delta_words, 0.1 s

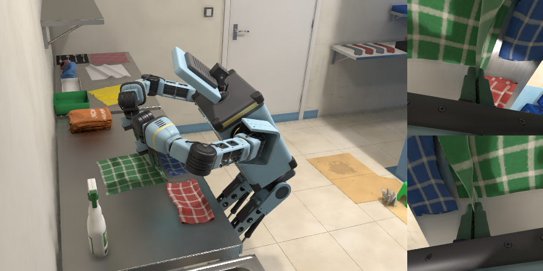R -271 898 1676, 18 98 8, -89 20 -41, 2. L -175 898 1456, 17 98 8, 90 -19 39, 2. Base. Camera 1887, 2 46 89, 100 -3 0

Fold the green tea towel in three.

R left 12 down 12 near 6 tipaway 2 tipright 4 close 2 L left 13 down 11 near 6 tipaway 2 tipright 4 open 3 B500500500
